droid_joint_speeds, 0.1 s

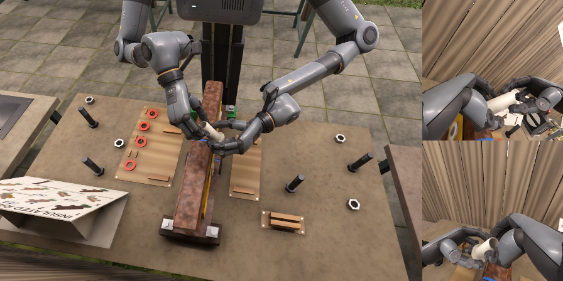R joints 20 24 -36 127 18 -75 70, 521 19 320, 4 59 -81, 100 -2 3, 23, tips 16 27 123, 25 67 125, 6 66 124, -14 43 56. L joints 13 58 -44 120 58 -3 74, 524 47 287, 0 -98 -19, -100 0 -1, 42, tips 17 -14 124, 26 -73 125, 6 -72 125, -13 -40 67. Torso joints 772. Base. Camera 840 87 795, -51 -8 -86, -15 99 0

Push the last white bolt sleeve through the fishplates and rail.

[0.00, 0.00, 0.01, 0.00, 0.01, 0.00, 0.00, 0.92, 0.000, 0.000, 0.000, 0.000, 0.000, 0.000, 0.000, 0.000, 0.000, 0.000, 0.000, 0.000, 0.01, -0.04, 0.02, -0.01, -0.02, -0.04, 0.01, 0.65, 0.001, -0.029, 0.000, -0.002, 0.023, 0.000, 0.000, 0.016, 0.000, 0.000, 0.000, 0.000, -0.001, 0.000, 0.000, 0.00]
